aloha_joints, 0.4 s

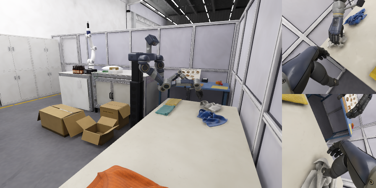R joints -35 57 31 38 14 -73 -106, 603 143 879, 40 12 -91, -31 95 -1, 50, tips 15 14 124, 21 79 125, 4 79 125, -13 80 122, -27 82 109. L joints 41 14 -3 112 46 -94 -47, 444 306 948, 23 -11 -97, -87 41 -26, 83, tips 15 2 124, 21 -96 125, 4 -96 125, -12 -97 122, -28 -97 106. Torso joints 604. Base. Camera 762 -1580 1346, -45 86 -25, 89 46 1
[0.719, 0.238, -0.047, 1.958, 0.797, -1.642, -0.818, 0.86, 0.015, 0.002, 0.124, 0.021, -0.096, 0.125, 0.004, -0.096, 0.125, -0.012, -0.097, 0.122, -0.028, -0.097, 0.106, -0.607, 1.003, 0.540, 0.672, 0.243, -1.265, -1.850, 0.52, 0.015, 0.014, 0.124, 0.021, 0.079, 0.125, 0.004, 0.079, 0.125, -0.013, 0.080, 0.122, -0.027, 0.082, 0.109, 0.604, 0.000, 0.000, 0.000]

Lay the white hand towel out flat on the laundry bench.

[0.719, 0.238, -0.047, 1.958, 0.797, -1.642, -0.818, 0.86, 0.015, 0.002, 0.124, 0.021, -0.096, 0.125, 0.004, -0.096, 0.125, -0.012, -0.097, 0.122, -0.027, -0.097, 0.106, -0.537, 1.068, 0.537, 0.380, 0.261, -1.072, -1.940, 0.52, 0.015, 0.014, 0.124, 0.021, 0.079, 0.125, 0.004, 0.079, 0.125, -0.012, 0.080, 0.122, -0.027, 0.082, 0.109, 0.604, 0.000, 0.000, 0.000]
